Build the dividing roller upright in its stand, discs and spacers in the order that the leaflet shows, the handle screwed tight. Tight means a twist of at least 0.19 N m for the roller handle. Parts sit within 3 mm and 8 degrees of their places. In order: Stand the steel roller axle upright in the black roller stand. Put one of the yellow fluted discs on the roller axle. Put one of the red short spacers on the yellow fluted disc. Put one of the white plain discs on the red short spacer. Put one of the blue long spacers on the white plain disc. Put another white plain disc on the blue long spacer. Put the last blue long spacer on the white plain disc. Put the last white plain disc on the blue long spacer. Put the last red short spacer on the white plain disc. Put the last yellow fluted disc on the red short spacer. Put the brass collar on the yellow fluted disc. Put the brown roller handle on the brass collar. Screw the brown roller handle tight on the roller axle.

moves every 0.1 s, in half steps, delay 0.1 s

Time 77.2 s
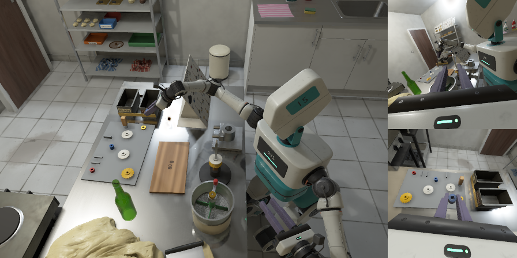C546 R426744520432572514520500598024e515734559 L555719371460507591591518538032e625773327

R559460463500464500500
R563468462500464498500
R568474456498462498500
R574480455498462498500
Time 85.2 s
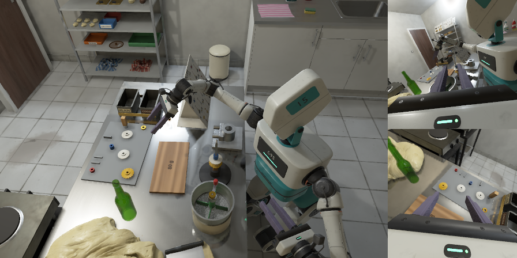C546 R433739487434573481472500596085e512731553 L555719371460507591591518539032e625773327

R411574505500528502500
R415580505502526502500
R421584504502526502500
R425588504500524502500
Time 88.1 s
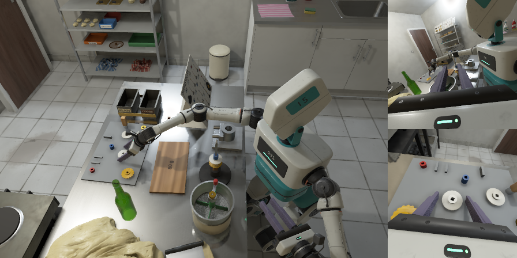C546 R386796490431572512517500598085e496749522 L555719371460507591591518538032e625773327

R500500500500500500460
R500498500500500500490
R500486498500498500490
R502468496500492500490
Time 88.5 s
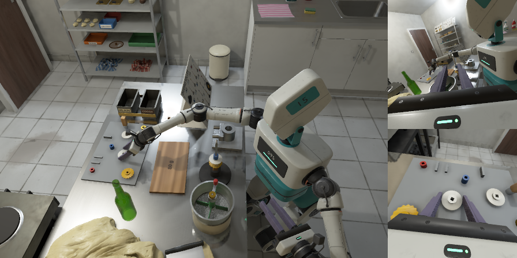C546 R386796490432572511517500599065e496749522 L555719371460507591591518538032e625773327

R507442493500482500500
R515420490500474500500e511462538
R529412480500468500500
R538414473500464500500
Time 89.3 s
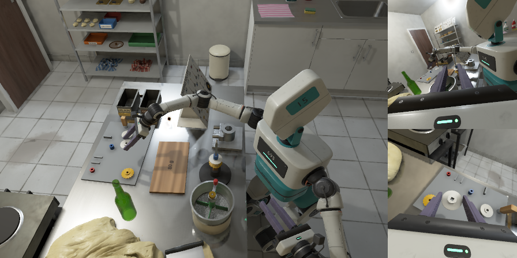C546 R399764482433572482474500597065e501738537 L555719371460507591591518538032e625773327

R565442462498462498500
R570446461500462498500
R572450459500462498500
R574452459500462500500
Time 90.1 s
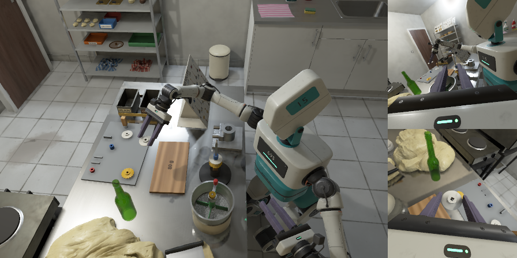C546 R432742465453572449426499568065e507734546 L555719371460507591591518538032e625773327

R581462466500462498500
R583464468500462498500
R584468473500462500500e505488505
R585470479500462500500
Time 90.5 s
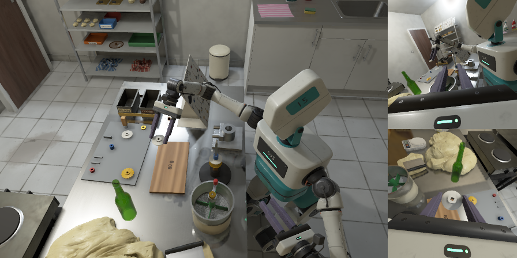C546 R450734458469572438410500544065e507732546 L555719371460507591591518538032e625773327

R587472485500462498500
R586474487500464498500
R590478491500464498500
R591480498500462500500
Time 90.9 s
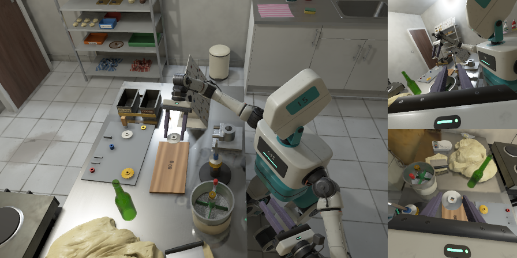C546 R469728455487572432402499518065e508730547 L555719371460507591591518538032e626773327

R590484506498462500500
R591488512500462498500
R594492518500462498500
R594496522500462498500
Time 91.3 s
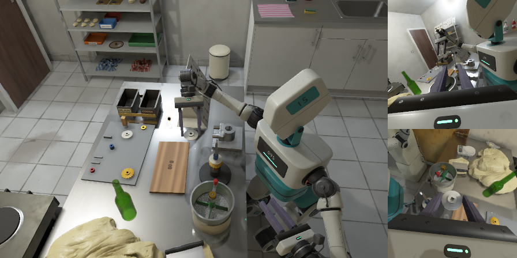C546 R489724457507572431401499489065e509731549 L555719371460507591591518538032e625773327

R591500530500464498500e514502520
R582504533500468498500e515504522
R559504526500478498500
R534504517502488498500
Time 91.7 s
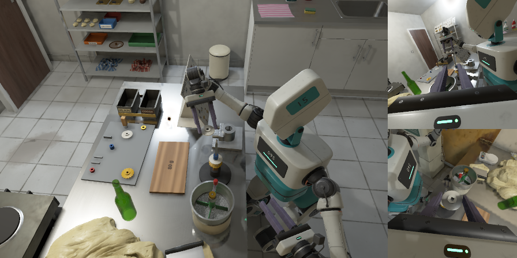C546 R508724464524572434406499465065e512732553 L555719371460507591591518538032e625773327

R517502508502494498500
R507502505500496500500
hold
R500500500
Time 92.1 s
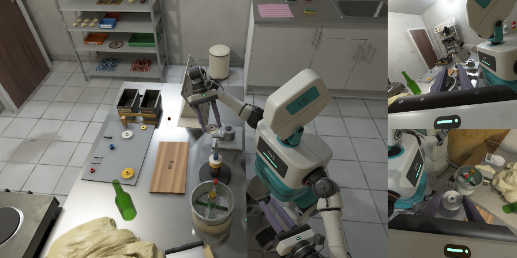C546 R511725466527572436408500460065e512733554 L555719371460507591591518538032e625773327

hold
hold
hold
R506500489
R512500471
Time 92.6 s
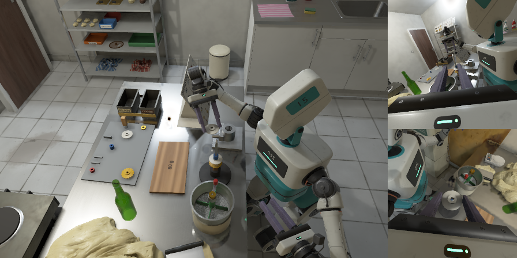C546 R511725466527572436408500460065e512733554 L555719371460507591591518538032e625773327

R518500452
R521502444
R518506456
R511510475
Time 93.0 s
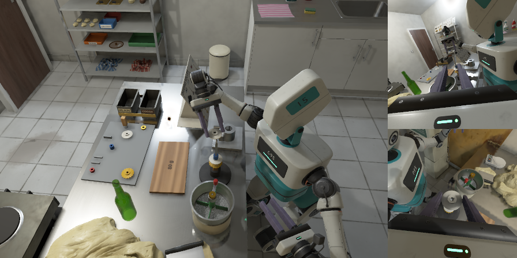C546 R515725457527572437408500460065e509731550 L555719371460507591591518538032e625773327

R503514490
R501516496
R500516500
R500514502
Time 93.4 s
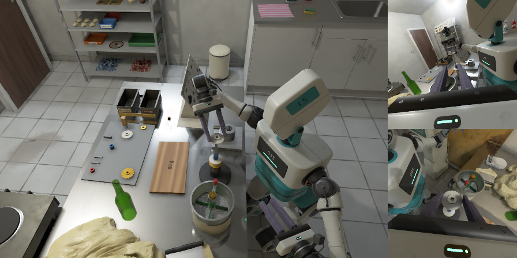C546 R517728453527572436408500461065e509732549 L555719371460507591591518538032e625773327

R500510502
R500504500
hold
hold
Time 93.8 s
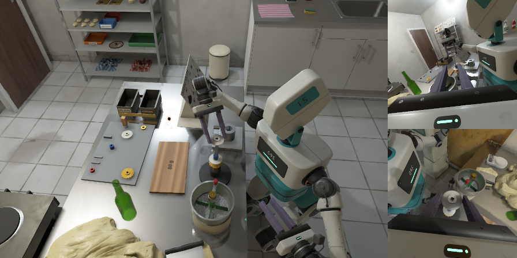C546 R517730454527572436408500461065e509733550 L555719371460507591591518538032e625773327

R500512500
R500530500
R500556500
R500576500
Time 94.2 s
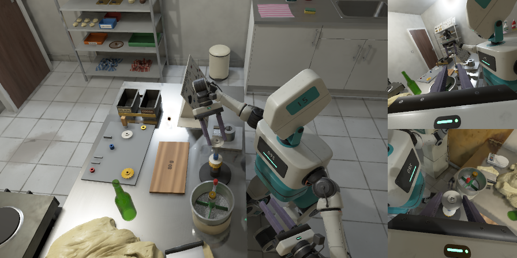C546 R517735453527572436408500461065e510735551 L555719371460507591591518538032e625773327

R500586500e525530540
R500584502e524528533
R500562502e516520520
R498538500502502500514
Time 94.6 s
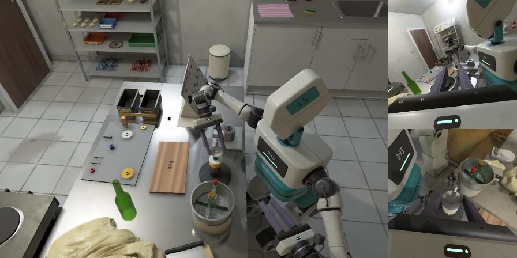C546 R517753454527572436408500460065e514742559 L555719371460507591591518538032e625773327

R500518500
R500506500500500500500
hold
hold
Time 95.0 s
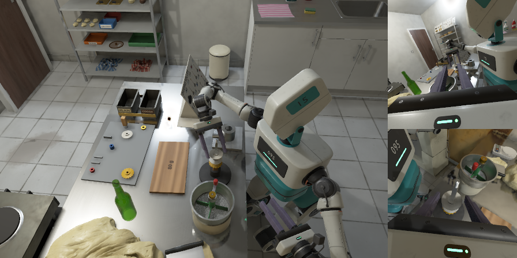C546 R517756454527572436408500461079e515743561 L555719371460507591591518538032e626773327

hold
R494498513
R486498528
R468496546500504500500
R446492560500508500500
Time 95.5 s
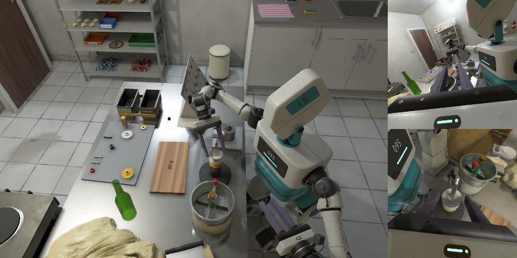C546 R515756456527572436408500461079e517744562 L555719371460507591591518538032e626773327

R426488561500514502500
R411486551498520502464
R398484537498524502500
R392482524500528502500
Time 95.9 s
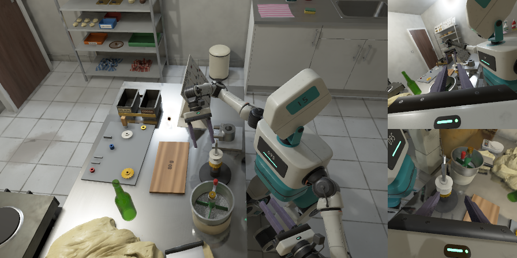C546 R500754468520571433404499471079e522745567 L555719371460507591591518538032e626773327

R389482514500530502500
R389480504498532504500
R387478498498534504500e477484475
R386478493498534504500
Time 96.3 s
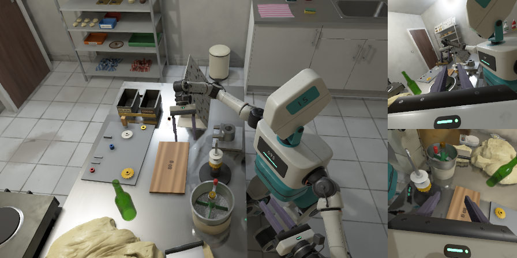C546 R476750472505571429400498492079e517744563 L555719371460507591591518539032e626773327

R385478487498534504500
R385478483498536504500
R387478481498536504500
R387478481498536504500
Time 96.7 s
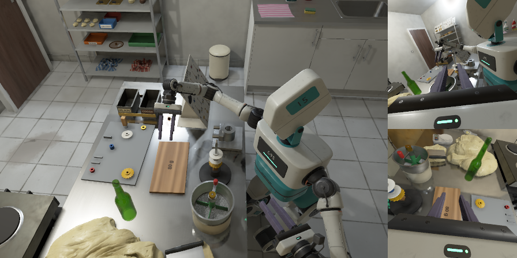C546 R451745470486569429401497516043e511740554 L555719371460507591591518538032e625773327

R387482483498538504500
R389488486498538504500
R392494494497538506500
R397500499497538506500
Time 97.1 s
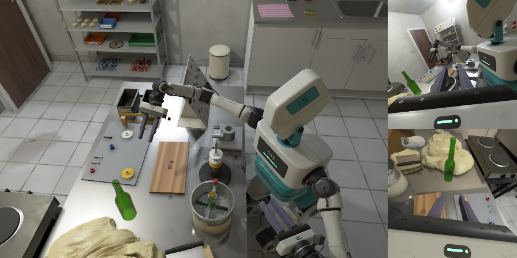C546 R427742466467568434409497542043e504736542 L555719371460507591591518538032e625773327

R402508506496540503500
R408514510496540503500
R415522517497538506500
R420528524497538506500
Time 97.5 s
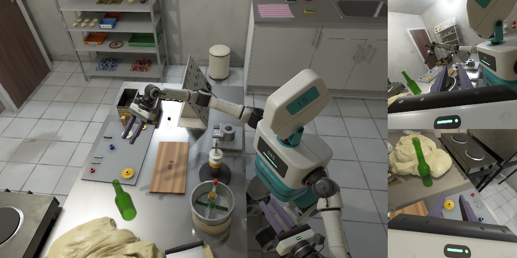C546 R406744467449566445425497566043e501734533 L555719371460507591591518538032e625773327

R425538531498540504500
R431542535498538504500
R438550540498538504500
R445558547498538504500
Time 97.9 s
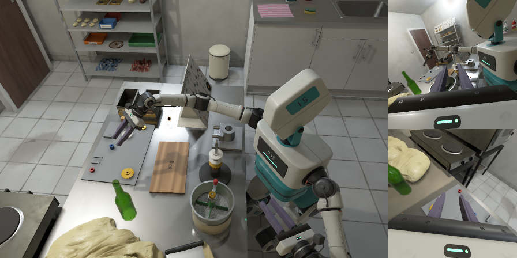C546 R390752474434564460446497584043e499736528 L555719371460507591591518538032e625773327

R451564552498538504500
R456570559496538503500
R464578564498536504500
R471580569498534504500e497524506
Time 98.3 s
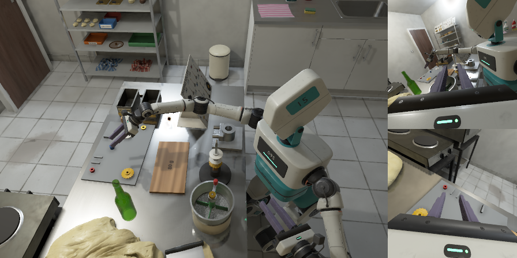C546 R379766485424562479472498596043e498741527 L555719371460507591591518538032e625773327

R477576566498532502500
R484568558498528502500
R491550539498518502500
R495528526500510500500
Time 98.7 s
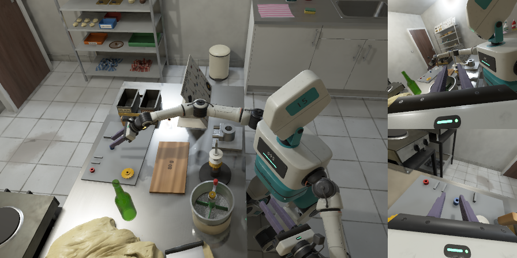C546 R373782499420561497495500600043e497747527 L555719371460507591591518538032e625774327

R498514514500506500500
R501508504
R500504502
hold
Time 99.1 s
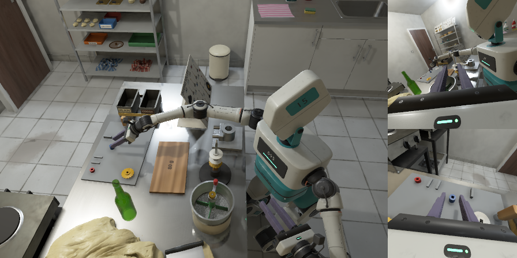C546 R373787503420560500501500600043e497748527 L555719371460507591591518538032e625774327

hold
hold
R496508499
R490518501
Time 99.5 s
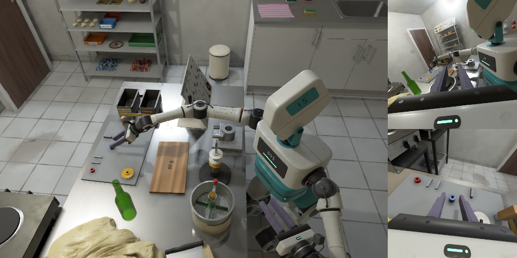C546 R372787503420560500501500600043e497748527 L555719371460507591591518538032e625774327

R482530502
R476536501
R480532501
R488522500
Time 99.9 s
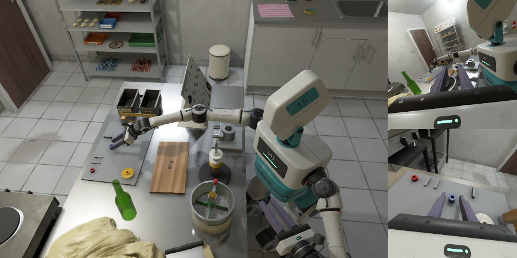C546 R369793503420560500501500600043e496751519 L555719371460507591591518538032e625774327

R494512501
hold
hold
R500498500500502500460
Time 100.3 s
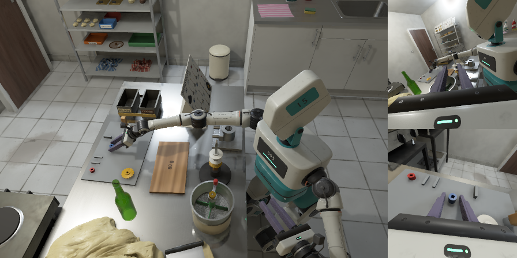C546 R367796503420560500501500600043e495753514 L555719371460507591591518538032e625774327

R500498500500502500460
R500500500500500500460
hold
hold
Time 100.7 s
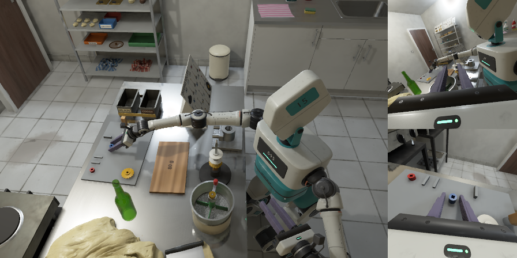C546 R367796503420560501501500600043e495753513 L555719371460507591591518538032e625774327

hold
R500500500500500500464
hold
R500498500
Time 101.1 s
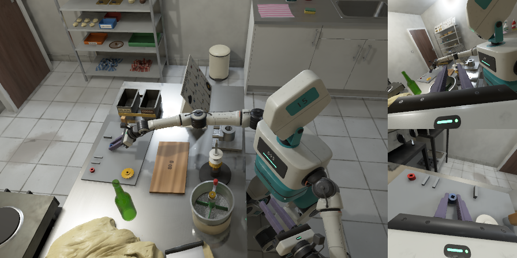C546 R367796503420560501501500600024e495753513 L555719371460507591591518538032e625774327

R500484498500496500500
R502466496500490500500
R507438493500480500500
R511414489500472500500
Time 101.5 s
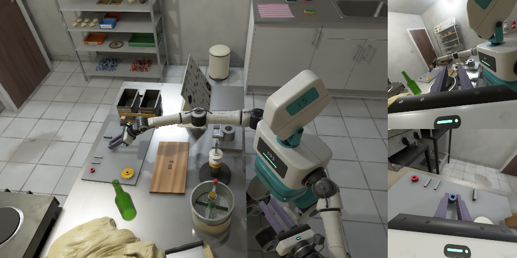C546 R367791503420560497496500600024e495752515 L555719371460507591591518538032e625774327

R522400485500468500500
R531396480500468500500
R539396477500468500500
R548400472500468500500
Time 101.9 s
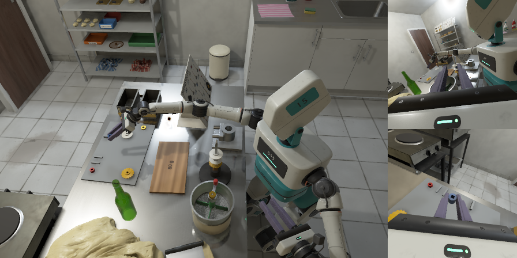C546 R373769499423560478473500596024e497744525 L555719371460507591591518538032e625774327

R554404471500468500500
R560408469498470498500
R565410468498470498500
R567414466500472500500
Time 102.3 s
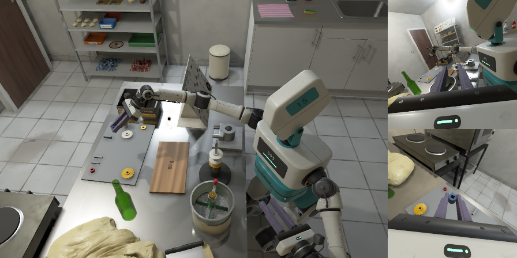C546 R385748493430560461451500587024e500736532 L555719371460507591591518538032e625774327

R571418465500474500500
R573420463500474498500
R575422463500474498500
R577424464500474498500
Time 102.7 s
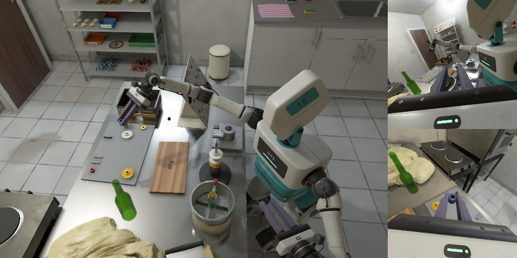C546 R401729486439560448435500576024e503730536 L555719371460507591591518538032e625774327

R579426464500476500500
R582428462498476500500
R583430462500476498500
R586432461500476498500
